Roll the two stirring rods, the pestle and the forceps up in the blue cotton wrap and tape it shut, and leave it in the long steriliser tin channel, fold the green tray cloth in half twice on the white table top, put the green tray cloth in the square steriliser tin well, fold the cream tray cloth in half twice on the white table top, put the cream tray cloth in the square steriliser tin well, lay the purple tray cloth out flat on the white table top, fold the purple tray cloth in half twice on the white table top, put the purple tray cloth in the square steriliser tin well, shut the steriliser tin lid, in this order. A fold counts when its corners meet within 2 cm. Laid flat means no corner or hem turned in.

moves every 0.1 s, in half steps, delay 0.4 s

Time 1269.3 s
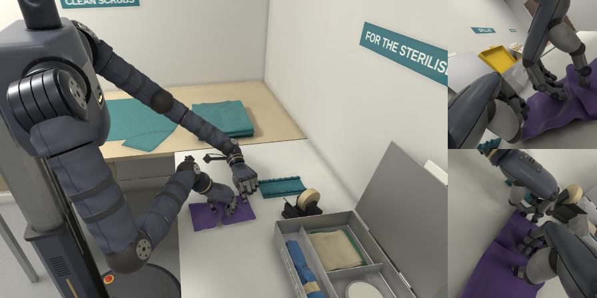C534 R494684436499600500596501527022t515529624i521566625m504566625r488562622l472564609e447629352 L515681444519582446471557577000t521456580i518453624m506456574r490460566l478461560e438615507

Ri500498500r500499500
Rt500502500m500499500l500499500
Rr500499500
Rr500499500l501498500
Ri500499500
Rr500499500
Rt500499501
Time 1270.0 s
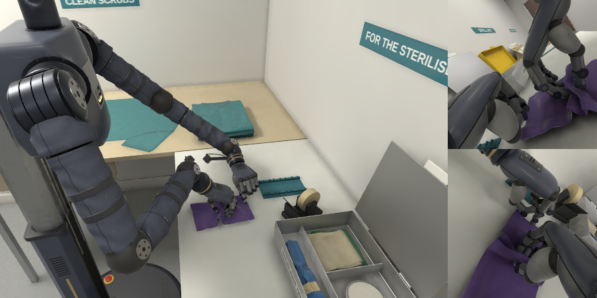C534 R494684436499600500596501527011t516536622i521561624m504563624r488560622l472562609e447629352 L515681444519582446471557577000t521456580i518453624m506456574r490460566l478461560e438615507

Ri500500501m500500501
Rt499497501i500501501m500501501r500501500l499501500
R498504498t499490501i500508501m500508501r500509501l499509501
Rt499480501i500518501m500516501r500520500l499516501
Rt500477501i500522501m500516501r500522499l500520500
Rt500480500i501520500m500518500l501514499
Ri501515500m500514500r500508499l501510499
Rt500497500i501510499m500511500r500503500
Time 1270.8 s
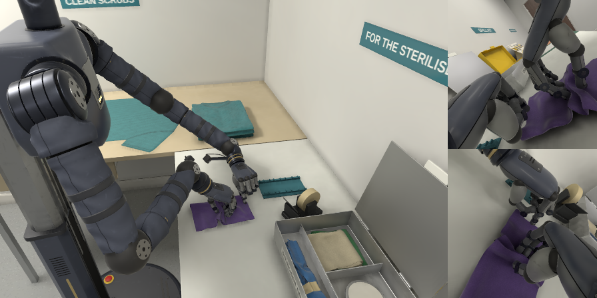C534 R494684436498600500596502527019t515531624i521563625m504565625r488564623l472565610e447629352 L515681444519582446471557577000t521456580i518453624m506456574r490460566l478461560e438615507

Rt500501500m500507500
hold
Rt500502500i500502500m500505501r500499500
Rt500506500i500496501m500499501r500497500l500498500
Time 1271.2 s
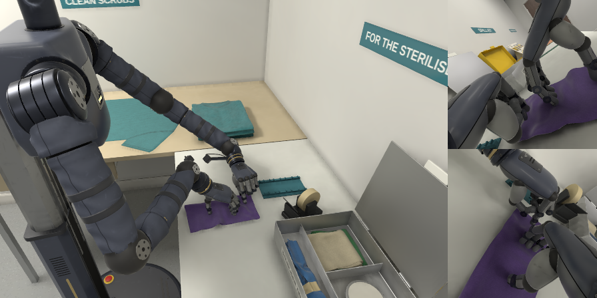C534 R494684436499600500596501527062t515508624i521585625m504585624r487583621l472584610e447629352 L515681444519582446472557577000t521456580i518453624m506456574r490460566l478461560e438615507

Rt501511500i499493501m500497501
Ri499493501
Ri500494500m500496500r500498500l500498500
Ri500495500m500496501r500497500l500497500
Rt499500500r500496500l500496500
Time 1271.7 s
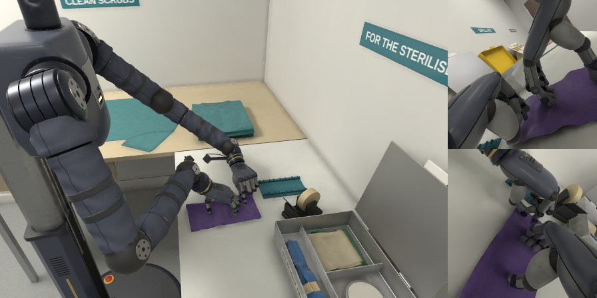C534 R494684436499600500596501527062t515511624i521589625m504588624r487583621l473585610e447629352 L515681444519582446472557577000t521456580i518453624m506456574r490460566l478461560e438615507

Rm500497501r500496500l500497500
Rl500497500
Rt500499500m500498500r500498500
Rm500498500
